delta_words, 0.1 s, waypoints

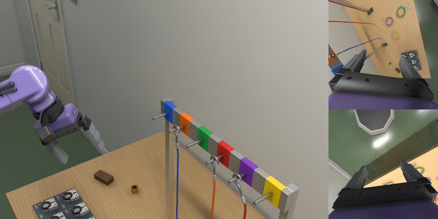R -285 907 282, 0 100 0, -18 0 98, 94. L -204 582 741, 41 91 6, -91 41 5, 94. Base. Camera 1149, 0 53 85, 100 1 0

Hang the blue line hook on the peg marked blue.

R right 0 L right 56 down 51 away 42 tipnear 9 ccw 40 tipright 19 B499500500
